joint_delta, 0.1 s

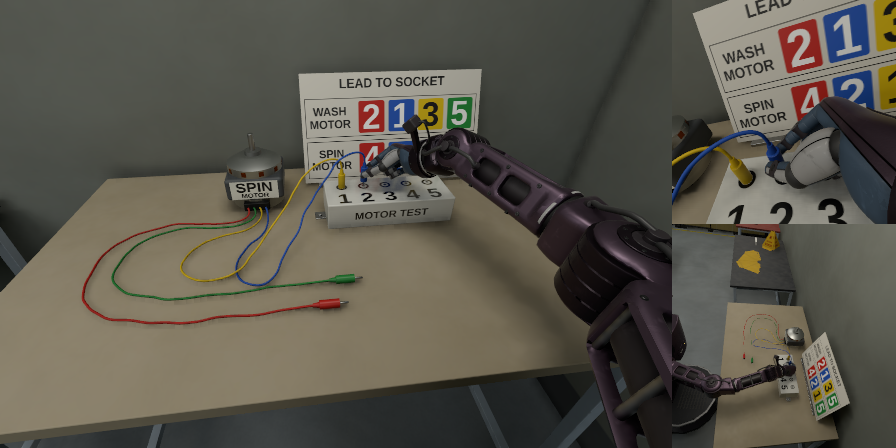R joints 91 27 -86 49 -69 35 -138, 734 -72 88, 14 81 -57, 98 -18 -2, 3, tips 13 28 105, 13 50 106, 6 37 55, -8 35 49, -18 34 45. Torso joints 447. Base. Head -1 35. Camera 139 -3 384, 81 -1 -58, -1 -100 0

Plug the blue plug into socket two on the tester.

R499499500499500500499497t501510497i502490497m500500500r500500499l499500499 B500500500
